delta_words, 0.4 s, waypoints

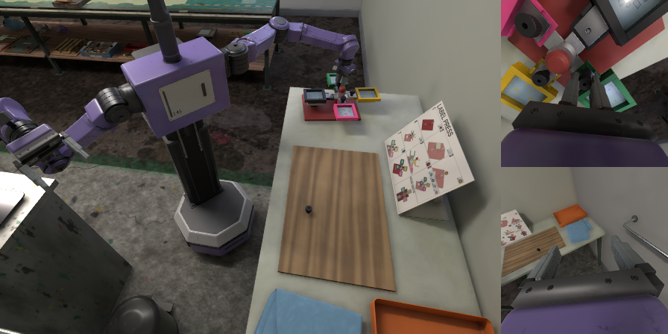R -457 490 409, 76 36 -54, -57 -3 -82, 94. L 418 876 1252, 0 100 0, -59 0 81, 24. Base. Camera 986, -4 77 63, 100 5 0

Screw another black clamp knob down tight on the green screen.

R right 0 L right 0 tipaway 0 open 15 B500500500
